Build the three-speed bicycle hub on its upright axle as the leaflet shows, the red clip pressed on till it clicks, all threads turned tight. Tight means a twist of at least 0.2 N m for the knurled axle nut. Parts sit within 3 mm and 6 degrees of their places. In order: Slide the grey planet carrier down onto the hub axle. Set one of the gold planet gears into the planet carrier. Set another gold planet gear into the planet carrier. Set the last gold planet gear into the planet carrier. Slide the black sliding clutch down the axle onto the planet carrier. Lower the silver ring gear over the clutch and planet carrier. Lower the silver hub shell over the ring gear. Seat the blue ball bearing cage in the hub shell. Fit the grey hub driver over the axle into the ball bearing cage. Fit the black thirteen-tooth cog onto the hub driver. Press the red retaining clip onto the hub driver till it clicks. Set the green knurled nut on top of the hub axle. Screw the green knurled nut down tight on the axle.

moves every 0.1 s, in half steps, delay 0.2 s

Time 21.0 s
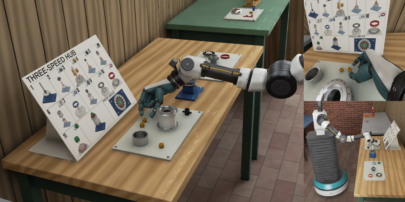C527 R485675575466573441413501550013t515527624i516566626m506543574r490540566l479539560e596640556

R499500491
hold
hold
hold
Rt500506500i500494500
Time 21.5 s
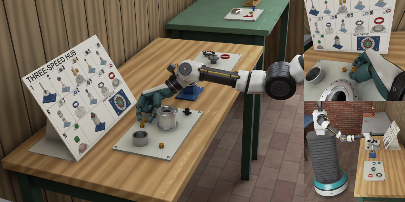C527 R483677572466573441413500550013t515527624i516566626m506543574r490540566l479539560e594640554

R501498498502502501500
Ri500493500
Rt500505500i501493500
Rt500504500i501493500
Rt500502499i501496498
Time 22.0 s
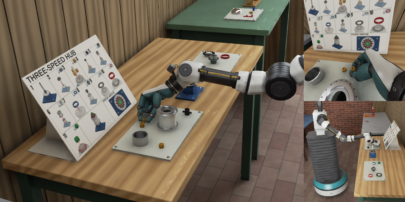C527 R483678572465573442414500551005t515532624i516561626m506543574r490540566l479539560e594641553

Rt500506498i501492497m500500498r500500498l500500499
Rt501511496i502489495m500500497r500500497l501500497
Ri501490497m500500497r500500497
R503490499t501511497i501490497m500500497r500500497l501500497
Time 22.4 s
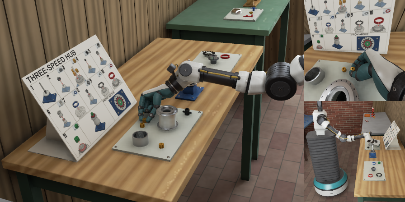C527 R483678572465573442414500551003t515532625i516557626m506543574r490540566l479539560e594641553

R504476499m500500497r500500497
R513462511500504500500m500500497r500500497l500500498
R530452530502514501500m500500497r500500497l500500498
R548450549503524499500
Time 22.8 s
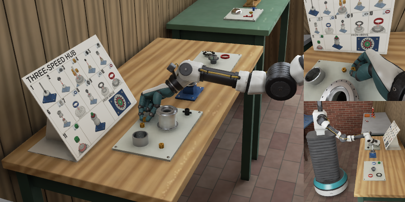C527 R483676572465573441414500551002t515534624i516557626m506544570r490540562l479539556e595641553

R561446560503532499500m500500497r500501497l500501498
R565444562501538498500
R567448556501540498500m500500497l500501498
R566452552501538498500
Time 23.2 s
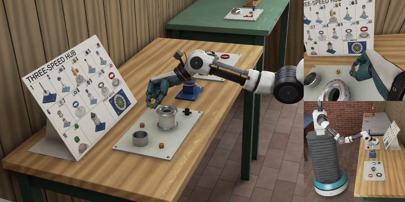C527 R492667582457574448423500563002t515534624i516557626m506544567r490540559l479539554e604647557

R566456547501538498500m500501498r500501499l500501499
R566458545501540498500
R566460541500540500500
R566462541500540500500r499501499l500501499
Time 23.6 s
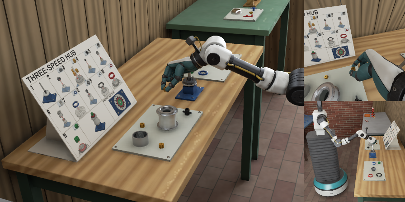C527 R505657593446575462443500582002t515534624i516557626m507544564r490541557l478541552e615651562

R566466541500540500500
R564474540499538502500
R564482540499538502500
R561492543499540502500
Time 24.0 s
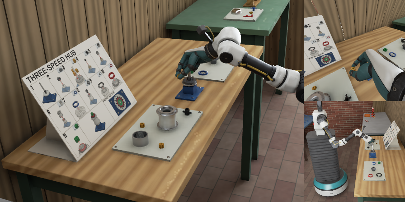C527 R518650603437575479468500595002t515534624i516557626m507545563r490542556l478542551e624653566

R555500548499540502500
R542512554499540502500
R531522556499538502500
R516530549499534502500
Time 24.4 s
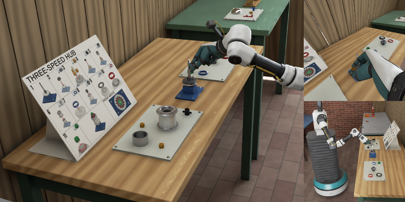C527 R530648613432574497496500600002t515534624i516557626m507545563r490542556l478542551e632653571

R500532534500524500500
R489530519502516501500
R483528511
R487522506
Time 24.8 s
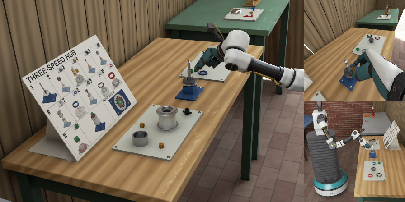C527 R534655623433573512519501598002t515534624i516557626m507545563r490542556l478542551e632653570

hold
hold
hold
hold
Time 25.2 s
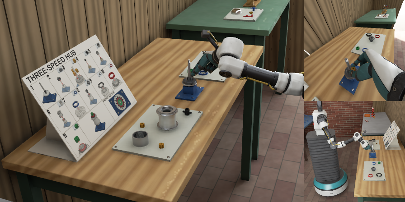C527 R531660626433573515522500598002t515534624i516557626m507545563r490542556l478542551e629654567

R499496497498498499500
R496498499499496497500
R498502499
R501508498
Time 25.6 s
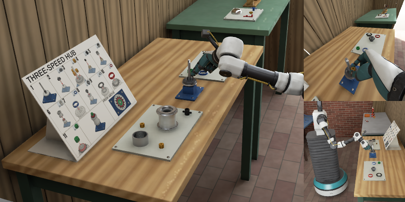C527 R531659625433573514521501598002t515534624i516557626m507545563r490542556l478542551e629654567

R501512496
R501512496
R501514498
R503514499
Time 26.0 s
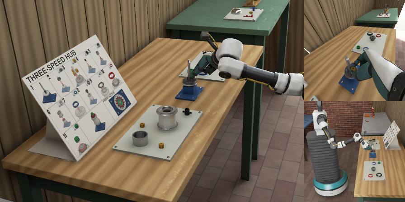C527 R531662626434574513520501598002t515534624i516557626m507545563r490542556l478542551e629654567

R503508497
hold
hold
hold
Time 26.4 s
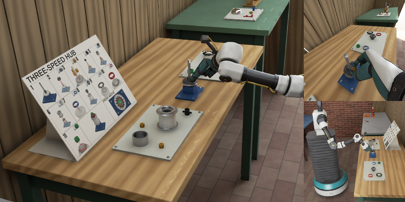C527 R531665625434574513520501598002t515534624i516557626m507545563r490542556l478542551e629655566

Rt501505498i501495498
R501494498t501500500i500499500
Rt500498500i500502500
Rt500496500i500504500
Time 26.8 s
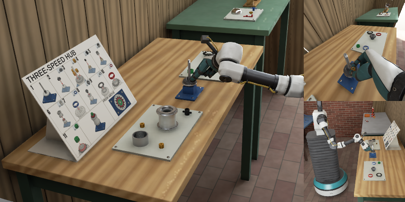C527 R531665625434574513520501598003t515533624i516558626m507545563r490542556l478542551e630655566

Rt500492500i499510499m500500502r500499502l500499501
Rt500494500i499508499m500501504r501497503l501497503
Rt500498500m500500505r500499506l500499504
R505488498i500501500m500497505r500500504l501499503
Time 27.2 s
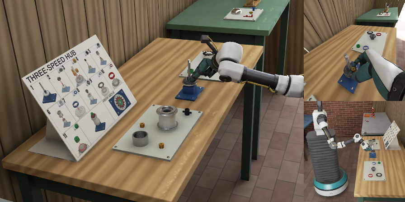C527 R531664625434574513520501598012t515527624i515565625m507545564r490541557l478541551e629655566

R513470494m500498505r500500503l501499505
R519456482501494498500m500500505r500500502
R525452456499480497500r500500502l500500504
R521454435499470497500m499500502r500500502l500500502
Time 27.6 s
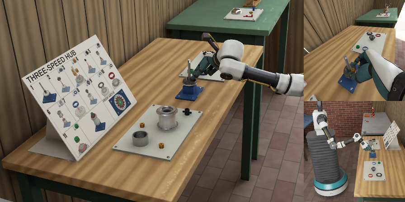C527 R532661625433574513520501598013t515527624i515568625m507543571r490540562l479539557e630654567

R510454425499464497500m499500501r500500502
R494456423501462496500m500500501r500500502
R476456425501460496500
R463462431501460496500
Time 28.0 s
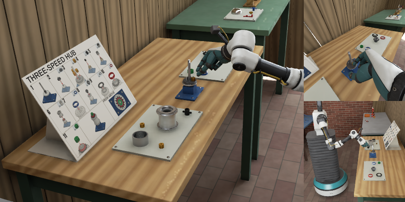C527 R535653612434575499499501600013t515527624i515567625m506543574r490540565l479539559e637654570

R453468436501462498500
R446476442501462498500
R439482446501460498500
R435490451501460498500
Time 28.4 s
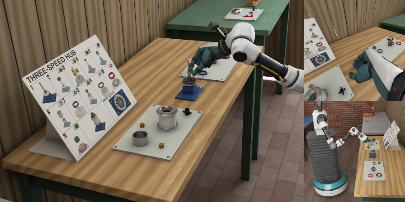C527 R527646598438577482472500596014t515527624i515567625m507544574r490540566l479539560e631655567

R434498455501462498500
R434506459501464498500
R433512461501462498500
R434520465503462499500
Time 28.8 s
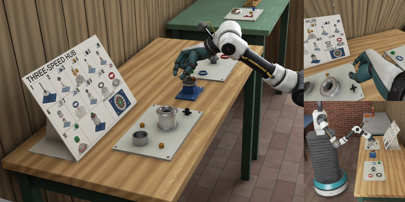C527 R514645588447578466447501585014t515527624i515567625m507544574r490540566l479539560e619653562

R433526467502462501500
R437532469502462501500
R440538472502462501500
R446544474502464501500
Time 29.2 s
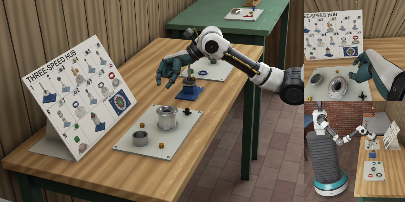C527 R500651581459579454426501567014t515527624i515567625m507544574r490540566l479539560e607648559

R449548475502464501500
R454552475503462499500
R459554477503464499500
R468552476502468501500
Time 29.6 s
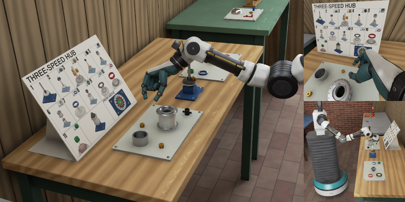C527 R489660575472579445411500545014t515527624i515567625m507544574r490540566l479539560e597641557

R481542476502478501500
R491528478502488501500
R498512487
R502502494
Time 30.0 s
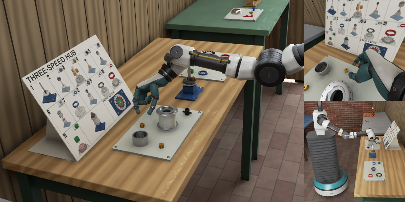C527 R483671571484579441404500526014t515527624i515567625m507544574r490540566l479539560e587630557

R503496499500500500500
hold
hold
R499506485
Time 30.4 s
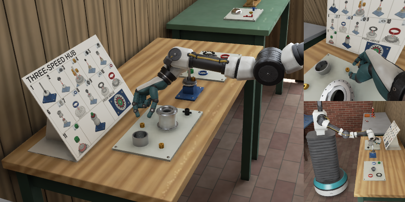C527 R483672570485580441403500525014t515527624i515567625m507544574r490540566l479539560e585629556

R497518473
R495524466
R496518471502500501500
R499508480
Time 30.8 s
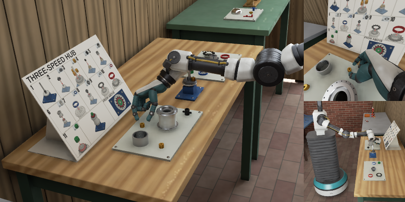C527 R482675567485579441403500525014t515527624i515567625m507544574r490540566l479539560e585629555

R502502490
hold
hold
Rt500505500i500496500
hold
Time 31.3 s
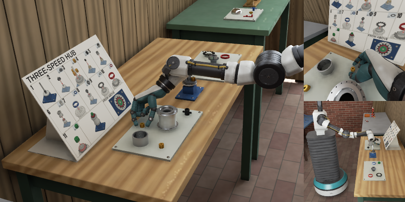C527 R481677564485580442403500525014t515527624i515567625m507544574r490540566l479539560e584630552

R503496497i500495500
Rt500504500i500495500
R503498497i500495500
Rt500504500i501495500
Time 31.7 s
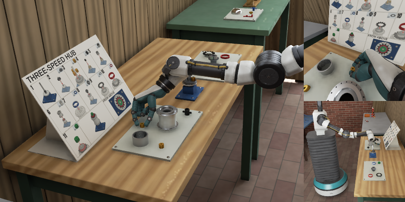C527 R481677564485580442403500525006t515532624i515563625m507544574r490540566l479539560e585630552

Rt499500500i500499500
Rt500504499i501496499m500500499
Rt500509497i501492497m500500497r500500497l501500498
R503496499t501510497i501490497
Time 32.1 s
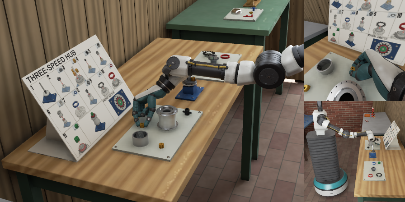C527 R481678564485580442403500525004t515533625i516560626m507544574r490540566l479539560e585630552

R503494499t501510497i501490497m500500497r500500497l501500497
R504482499m500500497r500500497l501500497
R507468505500502500500m500500497
R516452525501510498500m500500497r500500497l500500498
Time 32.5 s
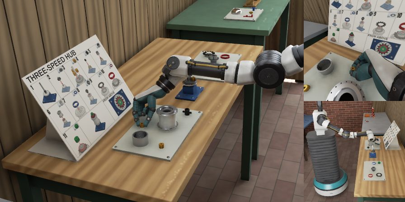C527 R481677564485580442403500525002t515534624i516558626m507544571r490540563l479539557e584629552

R530442547503518499500m500500497r500500497l500500498
R542430566502526501500
R554426575500532500500m500500497r500501498l500501498
R559424577500536500500
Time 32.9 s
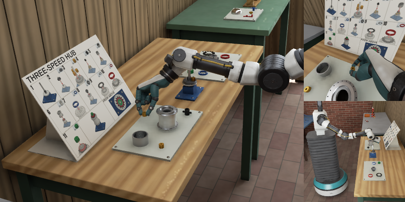C527 R485668571480581444406500534002t515534624i516558626m507544567r490540559l479539554e589634554

R564428574500536500500m500500497r500501498
R568430571500536500500
R571434573500538500500m500501498r499501499l500501499
R573442573500538500500
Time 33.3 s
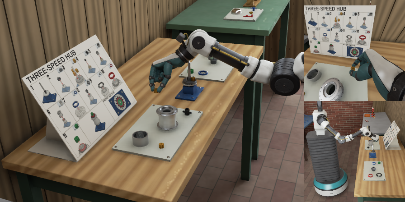C527 R496654587467581451417500556002t515534624i516558626m507544564r490541557l479540552e601641563

R576450577498538499500
R576458585497540501500t502510497r500502499l500501499
R572468590499540502500
R562480593499538502500
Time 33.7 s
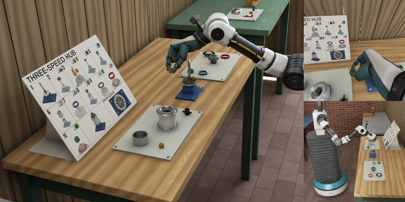C527 R511643603454580462436500576002t515534624i516558626m507545562r490542556l478541551e614643574

R552492591499536502500
R532518563499526502500
R516544531500514500500
R507562509
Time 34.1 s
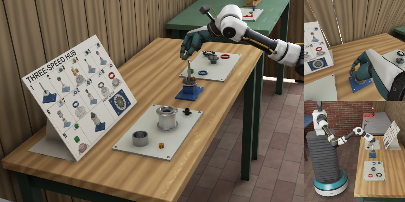C527 R523640622445579475458500591002t516535624i516559626m507545562r490543556l478542551e629638586

R506566502
R504562499
R504552499
R503530497
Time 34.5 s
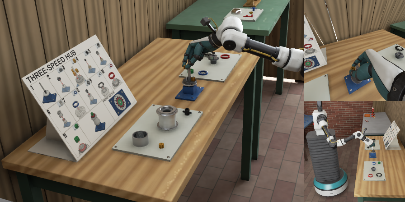C527 R524653625444580476461500592002t516535624i516559626m507545562r490543556l478542551e633641585

hold
hold
hold
hold
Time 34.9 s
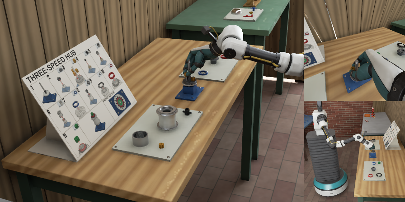C527 R525659625444579477461500592002t516535624i516559626m507545562r490543556l478542551e634644583

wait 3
R499494497502498501500
R499494497504496501500
R501496496506496502500
R503500497
R501504498504498501500
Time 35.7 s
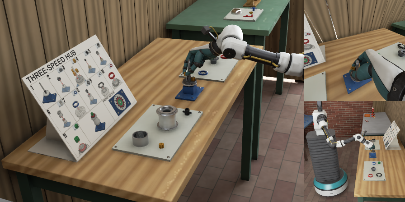C527 R524659625444580477459498591002t516535624i516559626m507545562r490543556l478542551e634644583

R501508498
R501512498
R503512499
R503514497
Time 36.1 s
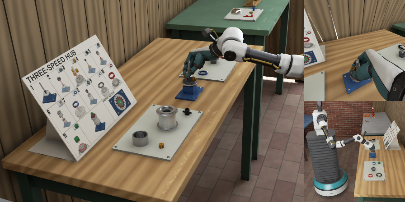C527 R524661625444580478458496591002t516535624i516558626m507545562r490543556l478542551e634644582

R503514497
R501510496
hold
R501496498
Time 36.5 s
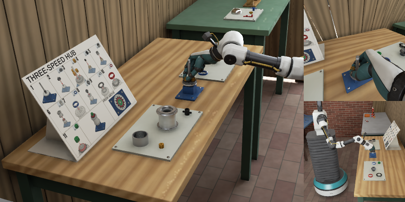C527 R524664625444580478458496591002t516535624i516559626m507545562r490543556l478542551e635645581

hold
Rt500509497
Rt500505499i501495499
R501494498t501500500i500499500
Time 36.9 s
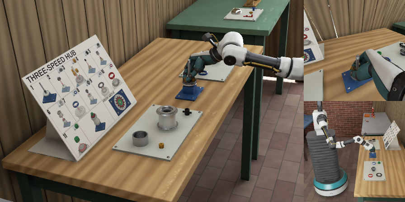C527 R524665625444580478458496591002t516535624i516559626m507545562r490543556l478542551e635646581

Rt501498500i500502500
Rt500496500i499504500
Rt499494500i499507500m500500502r500499502l500499501
Rm500497504r500496504l501497503
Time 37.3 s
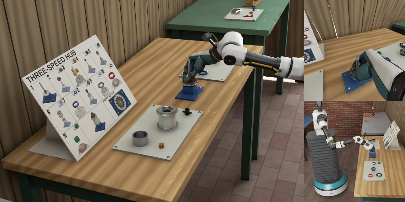C527 R524664625444580478458496591005t516533624i516560626m507545562r490543556l478542551e635646581

R503496497i500503499m500500505r500499505l500499504
Rm500498505r500499503l501499503
Rm499500507r500501505l501500505
hold
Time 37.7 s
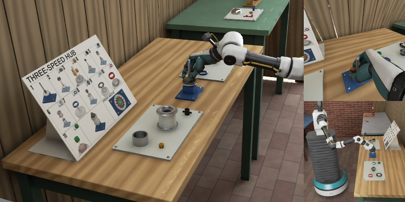C527 R524664625444580478458496591013t515527624i515566625m507544567r490541560l478540554e635646581

Rl500500504
Rm500500502r500500502
Rm500500502r500499501
Rr500499501
Rr500499501
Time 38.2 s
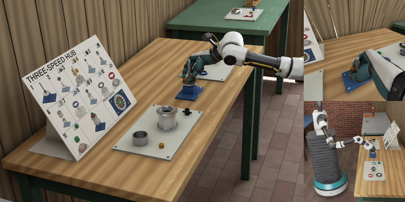C527 R524664625444580478458496591013t515527624i515567625m506543574r490541565l478539560e635646581

R503492499
R513478505
R524460509
R532448512
R534442512501498498500
R533430510501490498500
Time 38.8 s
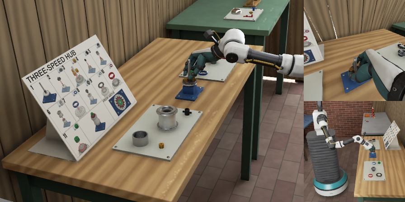C527 R527661626444580478458496591013t515527624i515567625m506543574r490540566l478539560e638643584

R530418500501482496500
R514416467502474494500
R497424431503470492500
R480446403503466491500
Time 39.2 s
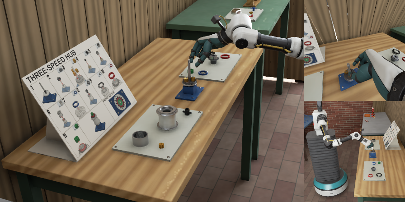C527 R533648628446581475453496588013t515527624i515567625m506543574r490540566l478539560e647631595

R469466391505466493500
R463488386505466493500
R460500388505466493500
R457508389505464493500
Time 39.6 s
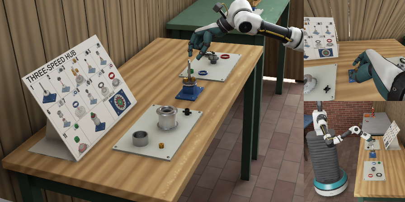C527 R530637611457584466434497575013t515527624i515567625m506543574r490540566l478539560e641630595

R459514391506464494500
R458522393508464495500
R456530393508464496500
R455534394508464496500
